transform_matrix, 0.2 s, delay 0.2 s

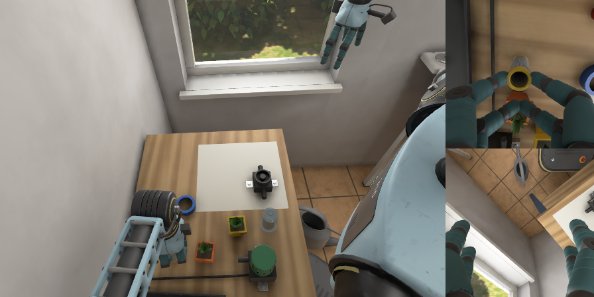R 349 -397 1115, 0 0 -100, 0 100 0, 112, tips 19 -66 131, 19 66 131, -19 66 131, -19 -66 131. L 411 236 881, 0 0 -100, 71 -70 0, 20, tips 19 18 130, 19 -19 131, -19 -6 126, -19 6 126. Base. Camera 164 316 1555, 41 -45 -79, -78 -63 -4
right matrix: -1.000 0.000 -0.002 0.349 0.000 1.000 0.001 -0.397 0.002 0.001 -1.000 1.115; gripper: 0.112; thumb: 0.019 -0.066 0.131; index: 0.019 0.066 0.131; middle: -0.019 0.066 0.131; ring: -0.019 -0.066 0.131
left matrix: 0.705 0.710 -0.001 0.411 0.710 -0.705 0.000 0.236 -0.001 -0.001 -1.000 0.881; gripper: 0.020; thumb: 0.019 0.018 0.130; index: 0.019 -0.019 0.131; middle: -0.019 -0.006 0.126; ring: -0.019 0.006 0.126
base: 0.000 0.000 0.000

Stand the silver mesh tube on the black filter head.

right matrix: -1.000 0.000 -0.001 0.349 0.000 1.000 0.001 -0.397 0.001 0.001 -1.000 1.115
left matrix: 0.654 0.757 0.004 0.403 0.757 -0.654 0.001 0.180 0.003 0.002 -1.000 0.954; gripper: 0.006; thumb: 0.019 0.002 0.124; index: 0.019 0.004 0.121; middle: -0.019 0.004 0.122; ring: -0.019 -0.004 0.122
